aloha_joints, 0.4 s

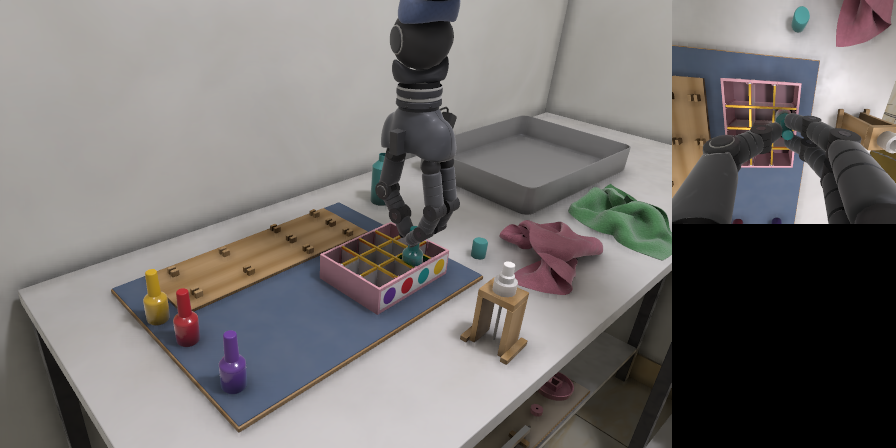R joints 118 19 -122 111 -62 20 -24, 676 -30 105, -7 -3 -100, -92 -38 7, 2, tips 0 -13 177, 15 10 178, -15 11 179. Torso joints 576. Camera 65 333 486, 82 -32 -48, -35 -93 3
[2.053, 0.326, -2.133, 1.938, -1.075, 0.351, -0.417, 0.01, 0.000, -0.013, 0.177, 0.015, 0.010, 0.178, -0.015, 0.011, 0.179, 0.576]

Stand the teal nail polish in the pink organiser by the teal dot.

[2.040, 0.325, -2.137, 1.937, -1.071, 0.337, -0.417, 0.00, 0.000, -0.009, 0.175, 0.015, 0.007, 0.177, -0.015, 0.006, 0.177, 0.576]
